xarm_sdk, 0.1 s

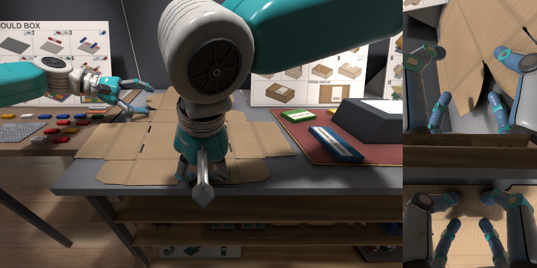R 366 -1 20, 26 0 -96, 67 72 18, 39, tips 0 -26 122, 26 0 122, 0 26 123, -26 0 123. L 607 176 58, 31 -85 -42, -91 -13 -40, 79, tips 0 46 123, 46 0 123, 0 -46 123, -46 0 123. Base. Head 0 36. Camera 164 0 241, 81 0 -58, 0 -100 0
right.set_servo_cartesian([365.5, -0.5, 19.7, 169.5, 11.1, 135.1])
right.set_gripper_position(264)
right.move_thumb(0.0, -26.1, 122.5)
right.move_index(26.3, 0.0, 122.4)
right.move_middle(0.0, 26.5, 122.9)
right.move_ring(-26.5, 0.0, 122.9)
left.set_servo_cartesian([607.0, 176.0, 57.6, -136.6, -54.2, -119.0])
left.set_gripper_position(533)
left.move_thumb(0.0, 46.3, 123.3)
left.move_index(46.2, 0.0, 123.1)
left.move_middle(0.0, -46.2, 123.3)
left.move_ring(-46.0, 0.0, 123.3)
base.move(0.0, 0.0, 0.0)
head.move(0.1, 35.5)

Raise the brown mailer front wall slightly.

right.set_servo_cartesian([364.8, -0.9, 15.3, 169.5, 11.0, 135.1])
right.set_gripper_position(272)
right.move_thumb(0.0, -27.2, 122.7)
right.move_index(27.6, 0.0, 123.3)
right.move_middle(0.0, 26.8, 123.0)
right.move_ring(-26.8, 0.0, 123.0)
left.set_servo_cartesian([607.7, 175.6, 51.0, -136.7, -54.2, -118.9])
left.set_gripper_position(534)
left.move_thumb(0.0, 46.5, 123.1)
left.move_index(46.1, 0.0, 123.1)
left.move_middle(0.0, -46.5, 123.3)
left.move_ring(-46.1, 0.0, 123.3)
base.move(0.2, 0.0, 0.0)
